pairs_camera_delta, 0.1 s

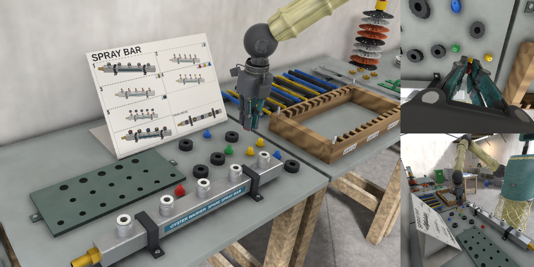R 138 -36 1040, -6 85 52, 90 -18 39, 11. Base. Camera 613, 6 -85 -52

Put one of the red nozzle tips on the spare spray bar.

position x=+11 y=+14 z=-48 rotation rx=-0.4 ry=+0.1 rz=-0.2 grip=-3 | base forward=+0 left=+0 turn_left=+0.0
